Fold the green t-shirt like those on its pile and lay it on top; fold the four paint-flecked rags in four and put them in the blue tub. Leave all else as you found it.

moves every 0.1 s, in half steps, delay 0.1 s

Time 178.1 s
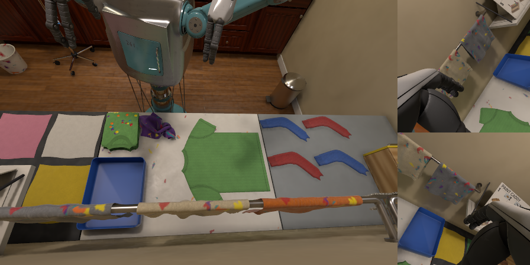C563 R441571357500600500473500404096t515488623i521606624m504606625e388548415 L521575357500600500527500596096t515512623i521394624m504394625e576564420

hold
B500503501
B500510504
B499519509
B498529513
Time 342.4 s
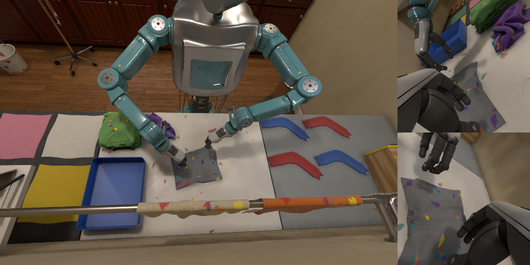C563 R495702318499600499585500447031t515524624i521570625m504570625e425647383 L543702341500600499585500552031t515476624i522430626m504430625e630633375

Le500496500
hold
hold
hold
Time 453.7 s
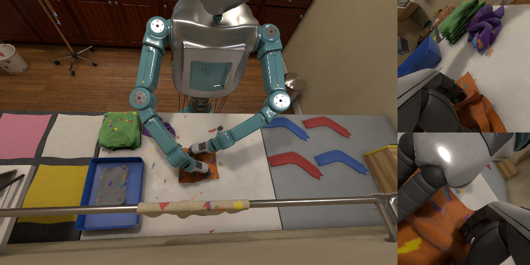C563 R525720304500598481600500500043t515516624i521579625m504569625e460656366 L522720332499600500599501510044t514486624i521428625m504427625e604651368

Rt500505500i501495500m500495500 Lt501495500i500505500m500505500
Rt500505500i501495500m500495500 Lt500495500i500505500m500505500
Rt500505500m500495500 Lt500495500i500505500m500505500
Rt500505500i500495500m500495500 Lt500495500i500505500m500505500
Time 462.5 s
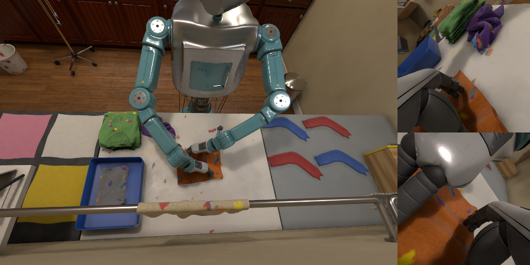C563 R525720304500598481600500500089t515496624i521602625m504598625e459656366 L522720332499600500599501510096t515508624i521398625m504398625e605651368

Rt500495500i500501500m500505500
Lt500500499
Rm500504500 Lt500499499
hold
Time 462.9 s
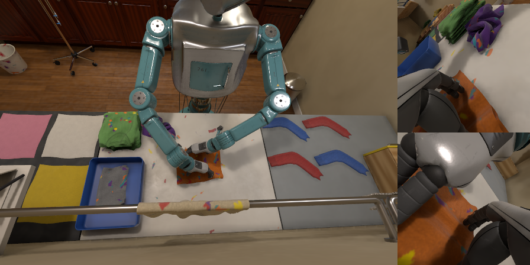C563 R525720304500598481600500500096t515492624i521603625m504602626e459656366 L522720332499600500599501510095t515508623i521398625m504398625e605651368

Lt500501500
Lt500501501
Ri501499500
hold
hold
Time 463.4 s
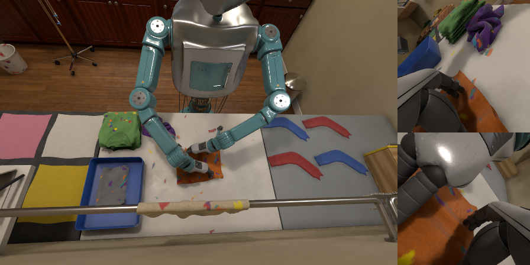C563 R525720304500598481600500500096t515491624i521602625m504602626e459656366 L522720332499600500599501510096t515509624i521398625m504398625e605651368

hold
hold
R500494500 L500496500
R500488500 L500488500e504486496
R500482498 L500484500
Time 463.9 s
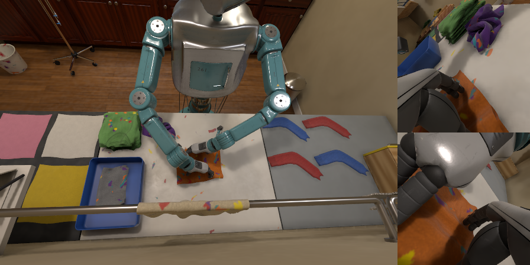C563 R525719304500598481600500500096t515491624i522602625m504602626e459655366 L522720332499600500599501510096t515508624i521398625m504398625e605649368

R500482498 L500484500
R500482500i499500500 L500484500m500499500
R500484500 L500484500
R500490500 L500490500
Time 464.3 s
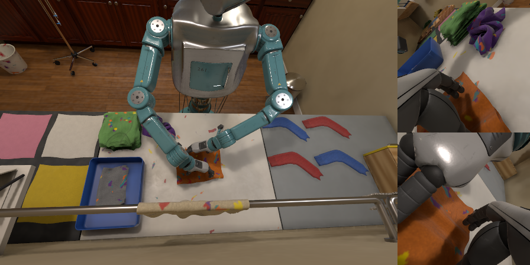C563 R525716304500598481600500500096t515491624i521602625m504602626e458654365 L522716332499600500599501510096t515508624i521398625m504398625e606647367

hold
hold
Rt500503500i500496500m500498500 Lt500497500i500504500m500503500
R502502500t500509500i500491500m500492500 L500502500t500491500i500510500m500509500
R502502500500498500500t500512500i500488500m500489500 L500502502500498500500t500488500i500513500m500512500
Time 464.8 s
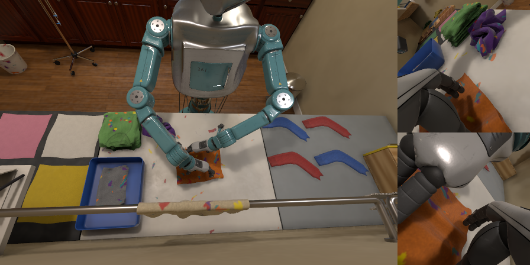C563 R525715304500598481600500500094t515492624i521601625m504602625e458653365 L522715332499600500599501510094t515508624i521399625m504398625e606647367

R502502502t500511500i500488500m500488500 L500502502t500488500i500512500m500512500
R502502502t500504500i500495500m500490500 Lt500495500i500506500m500505500
R502502500t500505500i500496500m500495500 L502502500t500495500i500504500m500505500
R504502500t500504500i500498500m500500499 Lt500496500i500503500m500501500
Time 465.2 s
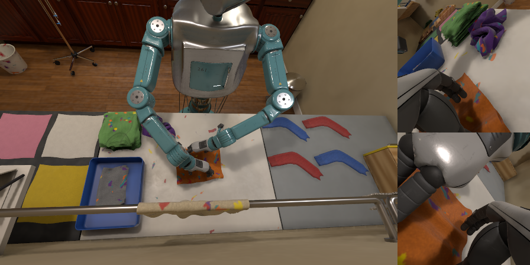C563 R525715304500598481600500501068t515504624i521587625m504587626e458654365 L522716333499600500599501511068t515495624i521413625m504411625e606647367

R504502500500498500500t501516500i500490500m500497500 L500504502500498500500t500486500i500509500m500504500
Rt500501500i500499500m500499500 Lt500499500i500501500m500501500
R502504500t500510499i500493500m500494500 L500504502i500498500m500502500
R502514500t500494500i501504500m499500500 L502512500
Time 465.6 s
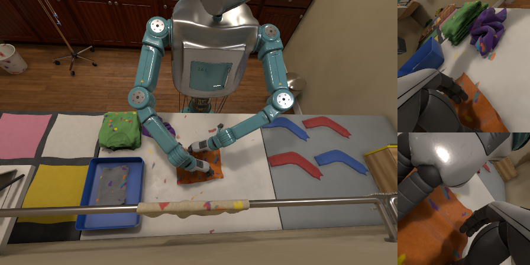C563 R525715304500598481600500502056t515513625i521582625m504585625e459654365 L523716333499600500599501512056t515487625i521418625m504414625e606647367

R500522502m500501500 L502520500
R500520500m500502500 L500518500
R500512500t500497500i500502500 L498510500
R500508500 L498506500
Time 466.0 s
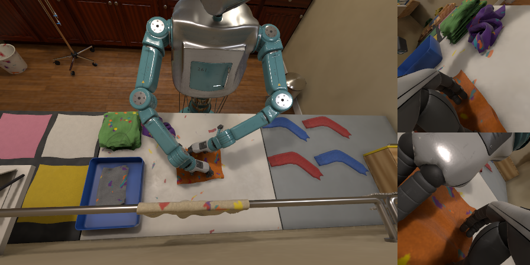C563 R526719305500598481600500502061t515509625i521585625m504585625e460656366 L523719333499600500599501512062t515491624i521415625m504415625e606649368

R500508500 L500506500
L500506500
hold
hold
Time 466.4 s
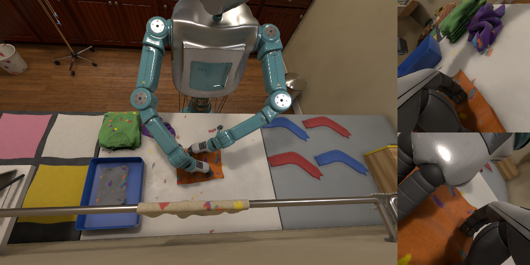C563 R526720305501598481600500502062t515508625i521585625m504585625e461656366 L523720333499600500599501512062t515492624i521415625m504415625e605650368

Rt500502500i500497500m500497500 Lt500497500i500503500m500503500
Rt500505500i500495500m500495500 Lt500495500i500506500m500505500
Rm500495500
Ri500495500m500495500 Lt500495500i500505500m500505500
Rt500504500i500495500m500495500 Lt500495500i500505500m500505500
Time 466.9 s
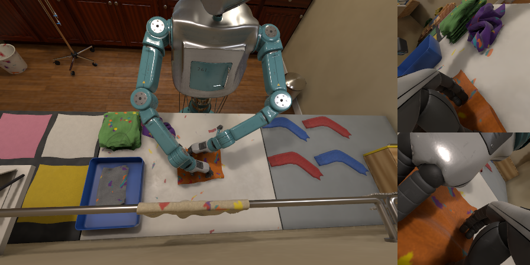C563 R526720305501598481600500502054t515512625i521582625m504580625e461656366 L523720333499600500599501512054t515489624i521420625m504420625e605650368

Rt500504500i500495500m500495500 Li500505500m500505500
Rt500504500i500495500m500495500 Lt500495500i500505500m500505500
Rt500504500i500495500m500495500 Lt500495500i500505500m500505500
Rt500504500i500495500m500495500 Lt500495500i500505500m500505500
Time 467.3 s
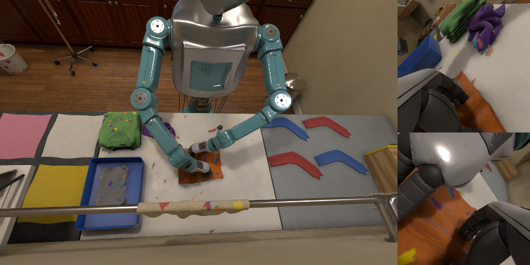C563 R526720305501598481600500502046t515515625i521578625m504574625e461656366 L523720333499600500599501512047t515486624i521425625m504425625e605650368

Rt500504500i500495500m500495500 Lt500495500i500505500m500505500
Rt500505500i500495500m500495500 Lt500495500i500505500m500505500
Rt500505500i500495500m500495500 Lt500495500i500505500m500505500
Rt500505500i500494500m500495500 Lt500495500i500505500m500505500
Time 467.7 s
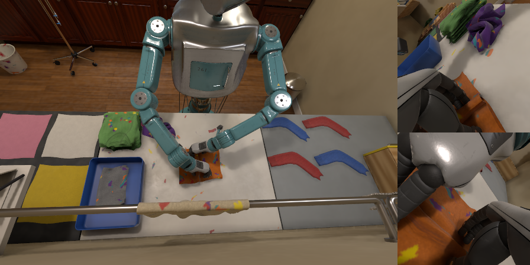C563 R526720305501598481600500502035t515520625i521573626m504567625e461656366 L523720333499600500599501512036t515482625i521431625m504431625e605650368

Rt500505500i500494500m500495500 Lt500495500i500505500m500505500
Rt500506500i500494500m500495500 Lt500494500i500505500m500505500
Rt500506500i500494500m500495500 Lt500494500i500505500m500505500
Rt500506500i500493500m500495500 Lt500494500i500505500m500505500
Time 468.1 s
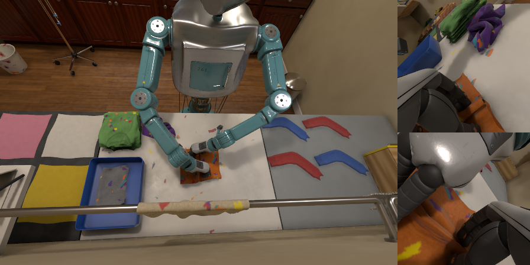C563 R526720305501598481600500502024t515525625i521568626m504561625e461656366 L523720333499600500599501512026t515478625i521436625m504437625e605650368

Rt500507500i501493500m500495500 Lt500493500i500505500m500505500
Rt500507499i501492499m500495500 Lt500493500i500506500m500505500
Rt500507499i500492499m500495500 Lt501493500i500506500m500505500
Rt500506500i500493500m500495500 Lt501493500i500506500m500506500
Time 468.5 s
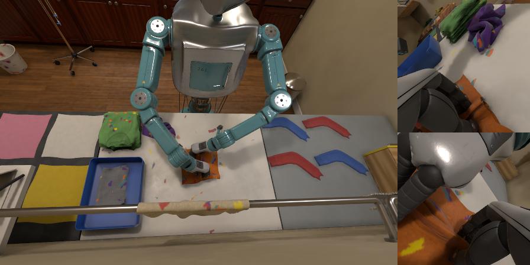C563 R526720305501598481600500502010t516533624i521560626m504555626e461656366 L522720333499600500599501512015t514472625i521442626m504442626e605650368

Ri500494500m500494500 Lt501492499i500507499m500506499
Rt499505500i500494500m500494500 Lt501492499i500508499m500507499
R496508500t499507499i500492499m500494499 Lt501497499i500508499m500505499
Rt499503499i500491499m500495499 Li500508498m500502499
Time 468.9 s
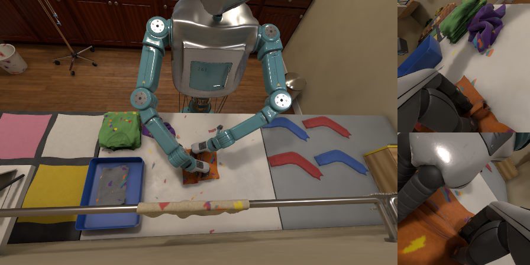C563 R526719305501598481600500502004t516535625i521556627m504550626e461656366 L522720333499600500599501512008t514469625i521447626m504446626e605650368

Rt500510497i499492497m500496498 Lt501489497i500507497m500504498
Rt502523491i498484493m501492495 Lt503475492i499513494m500508496
Rt504535484i497479489m501488493 Lt505463485i498520490m501512494
Rt504539481i498478488m501486492 Lt505461482i497521488m501513493
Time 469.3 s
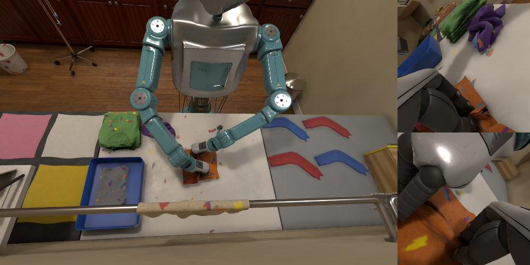C563 R526720305500598481600500502000t515535625i521550625m505550626e460656366 L523720333499600500599501512003t514468625i522453625m504449625e605650368

Li496520489
Ri497478488 Li497522488
hold
Lt505463483i497523488
Lm503512494
hold
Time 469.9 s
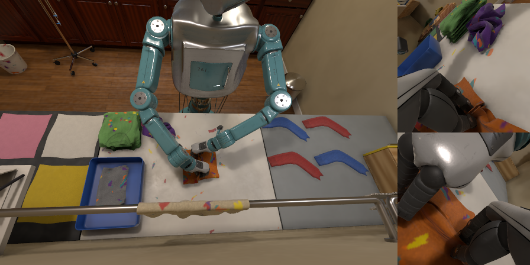C563 R526720305500598480600500502000t516536625i521551626m506550626e460656366 L523720333499600500599501512002t514466624i521450625m502449625e605650368

hold
Li497524487
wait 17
R500500500 L500500502
R500494500 L500492502500500500500
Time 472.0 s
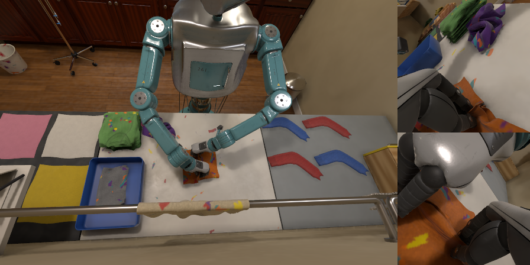C563 R526719305500598480600500502000t516536625i521551626m506550627e460656366 L523720333499600500599501512001t514466625i521450626m505449625e605650368

R498480498498500500500 L500478502498500500500m500513493
R498466498 L502466502496500500500
R498454500498502500500 L502456502496502500500e512466492
R500450500496502500500 L502450502496502500500
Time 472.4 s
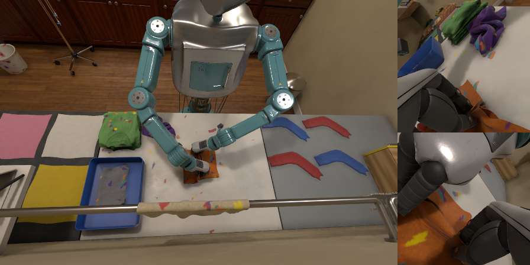C563 R525716305500598480600500502000t516536625i521551626m506551627e458654366 L523716333499600498599501512001t514466625i521450626m505449625e607647368

R500446500e476470493 L500444502496502498500
R500444500496500500500e478468493 L502444502496500498500
R498444500496500500500 L502444500496500500500
R498446500 L502448500496500500500
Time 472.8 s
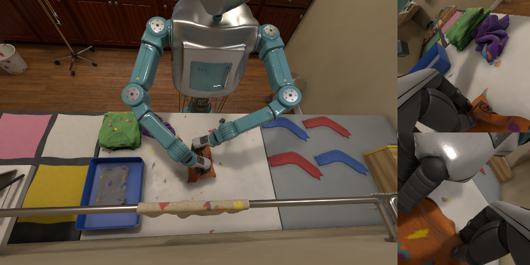C563 R525703305500597476600500501000t516536625i521551626m506551627e453647364 L523703333500600494599500511001t514466625i521450625m504449625e611638366

R498452500498502500500 L500454502496502498500
R500460498498502500500 L500460502
R500472498498500500500 L500470500498500500500
R500482500 L500482500t505463482
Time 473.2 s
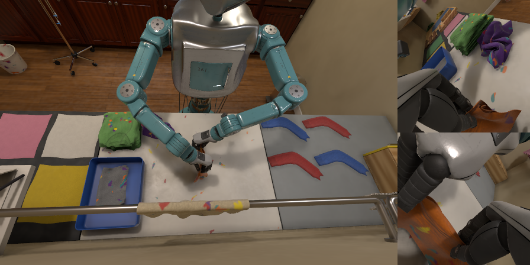C563 R525694304500597475600500500000t516536625i521551626m506551627e451644364 L523694333501600492599500510001t514466625i521450625m504449625e612633365

L500490500
hold
R500500498
hold
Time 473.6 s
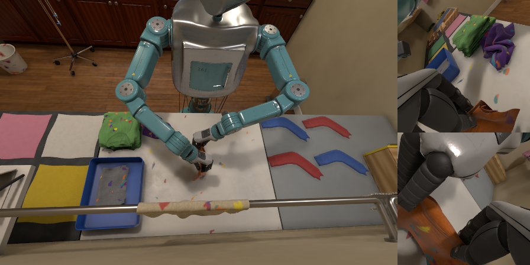C563 R525692304500597475600500500000t516536625i521551626m506551627e451643364 L523692333501600492599500511001t514466625i521450625m504449625e612632365

hold
hold
hold
hold
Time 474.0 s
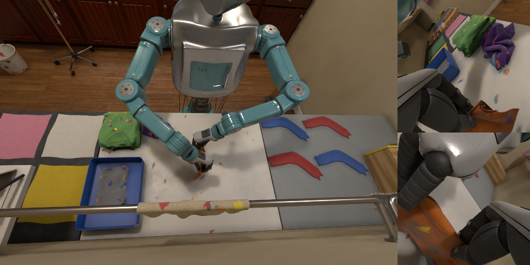C563 R525692304500597475600500500000t516536625i521551626m506551627e451643364 L523692333501600492599500511001t514466625i521450625m504449625e612632365

hold
hold
hold
hold
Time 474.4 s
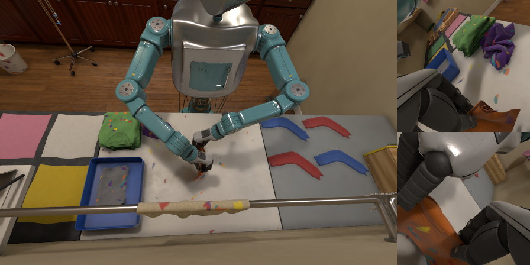C563 R525692304500597475600500500000t516536625i521551626m506551627e451643364 L523692333501600492599500511001t514466625i521450625m504449625e612632365

R507504484494502500500 L507504484496500498500
R511508466490502498500 L515510466492498498500
R518512455488502498500 L519514455490498496500
R520512449486502498500 L520514449488498496500e494498498
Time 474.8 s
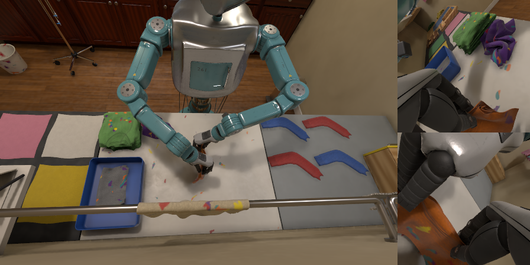C563 R527693300501596470600499499000t516536625i521551626m506551627e455644363 L525693328502599488599499511001t514466625i521450625m504449625e612633365

R520512447486502498500 L520512447486498496500
R520514445486502496500 L522514445486496496500
R520514445484502495500 L522514447486496496500
R520514447484502497500 L522514449488496494500
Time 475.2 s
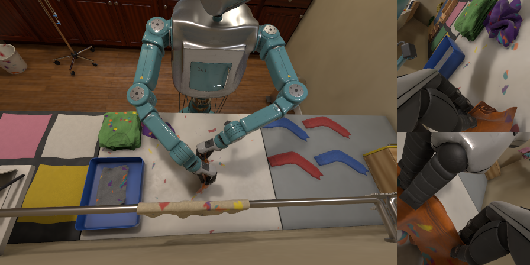C563 R530695290502593463600497498000t516536625i521551626m506551627e462645361 L529696318505598481599497513001t514466625i521450625m504449625e610633365

R518512453486504498500 L520512453488498494500
R515508458488504498500 L517512459490498496500
R509506474 L511508474
hold
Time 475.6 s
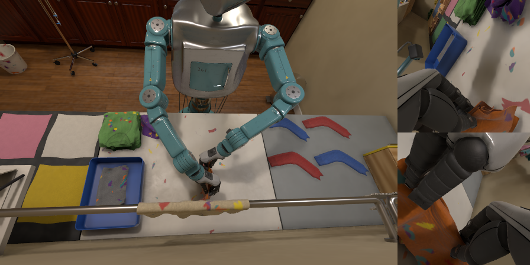C563 R534698279503589454600495496000t516536625i521551626m506551627e476646361 L534699307509596473599495515001t514466625i521450625m504449626e608635365

L500500500498500500500
hold
hold
hold
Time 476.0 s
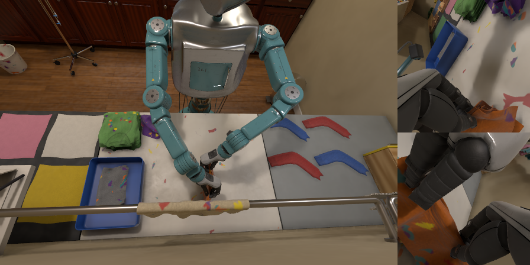C563 R535698278503588453600495496000t516536625i521551626m506551627e476646361 L534699307509596472599495515001t514466625i521450625m504449626e608636365

B500497500
B500489500
B501479500
B502468499
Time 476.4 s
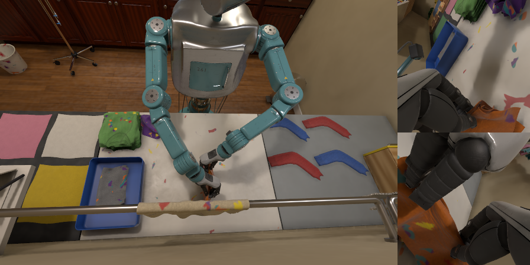C563 R532698278503588453600495496000t516536625i521551626m506551627e472646361 L531699307509596472599495515001t514466625i521450625m504449626e604636365

B502458499
B503449499
B503443500
B503438500
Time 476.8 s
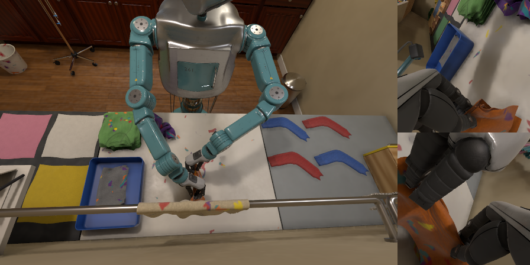C563 R512698276503588453600495496000t516536625i521551626m506551627e450646359 L511699305509596472599495515001t514466625i521450625m504449626e582636362

B503436499
B504434499
B504435499
B503437499
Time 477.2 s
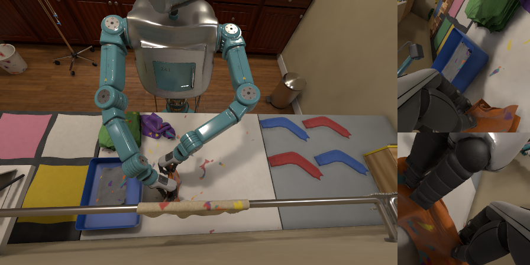C563 R483698274503588453600495496000t516536625i521551626m506551627e421646356 L482699302509596472599495515001t514466625i521450625m504449626e553636360

B503442499
B503448499
B502455500
B502463500
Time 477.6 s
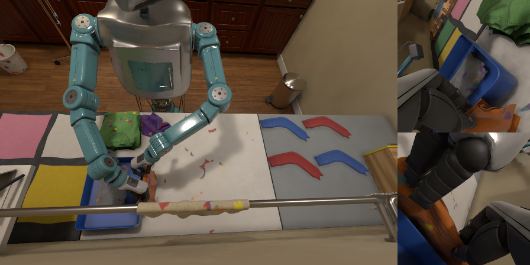C563 R457698271503588453600495496000t516536625i521551626m506551627e397646354 L457699300509596472599495515001t514466625i521450625m504449626e529636357

B501473500
B501484499
hold
hold
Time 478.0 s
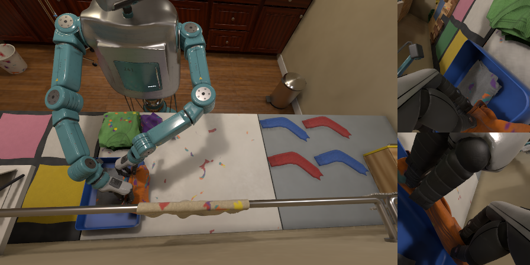C563 R447698271503588453600494495000t516536625i521551626m506551627e389646354 L446699299509596472599495515001t514466625i521450625m504449626e521635357

hold
hold
hold
hold
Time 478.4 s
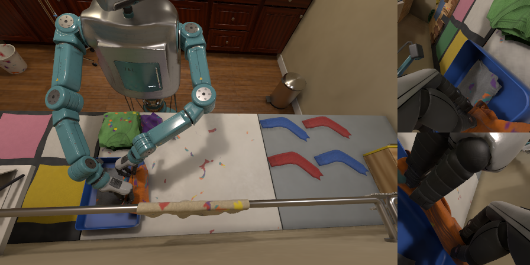C563 R447698271503588453600495495000t516536625i521551626m506551627e389646354 L447699299509596472599495515001t514466625i521450625m504449626e521635357

hold
L500500500
R498502500 L498502500
R492506500500498498500 L490506500
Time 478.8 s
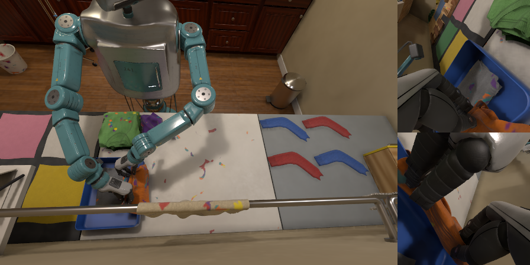C563 R447698271503588453600495495000t516536625i521551626m506551627e389646354 L446699299509596472599495515001t514466625i521450625m504449626e521636357

R484512499 L484512501500500498500
R478518499500496498500 L478518501500500496500
R476520499498496496500 L476520501500500494500
R476522499 L474522501
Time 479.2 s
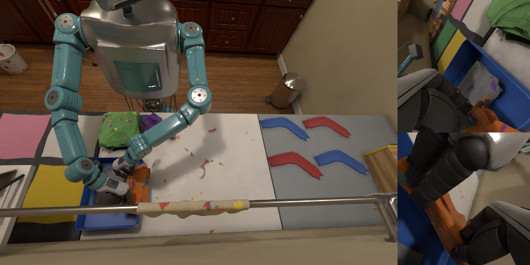C563 R444700271505588453600493498000t516536625i521551626m506551627e388647354 L443701299511595472599493514001t514466625i521450625m504449626e518637356

R474522499500498496500 L472524499500500496500
R474524497500498494500 L474526499500500494500
R474526497500500492500 L474524499500500492500
R474526499500500494500 L472524501500500492500
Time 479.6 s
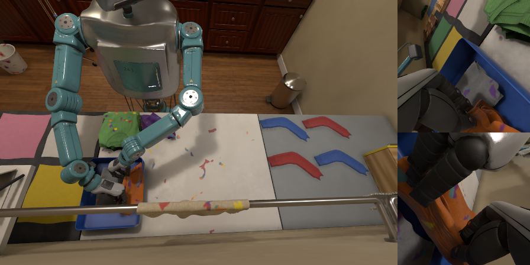C563 R438706270510588453599488499000t516536625i521551626m506551627e386651355 L437707299515595473598489514001t514466625i521450625m504449626e508640356

R472524499500500496500 L472524501
R474522499500500496500 L474522499500500496500
R476518499500500496500 L476520499500500496500
R476516499 L476518501
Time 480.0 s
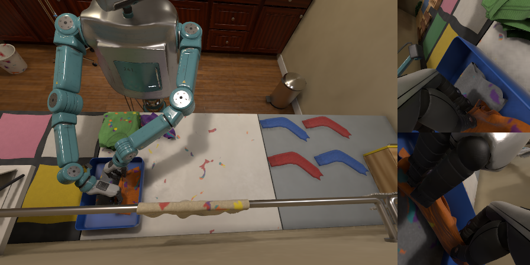C563 R433710270512587453599485499000t516536625i521551626m506551627e386653356 L432711299518595473598485514001t514466625i521450625m504449626e499642357

R478514499498500498500 L478514501500500498500
Le482514505
R496504500
hold
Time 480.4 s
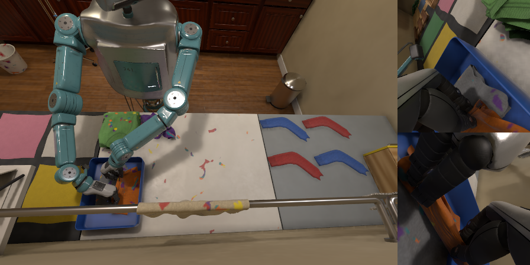C563 R430712270513587452599484499000t516536625i521551626m506551627e385653357 L429713299519594473598484514001t514466625i521450625m504449626e495645358

L500500500
hold
hold
Lt505463483
